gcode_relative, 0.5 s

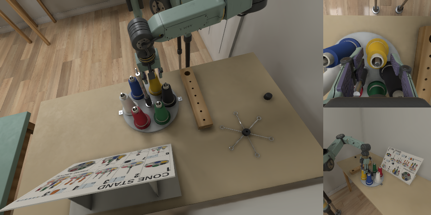R 502 -129 119, -20 0 -98, -1 100 0, 56. Base. Camera 973 -106 646, -50 -2 -87, 18 97 -13

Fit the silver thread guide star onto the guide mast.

G91 G1 X6.1 Y7.1 Z50.4
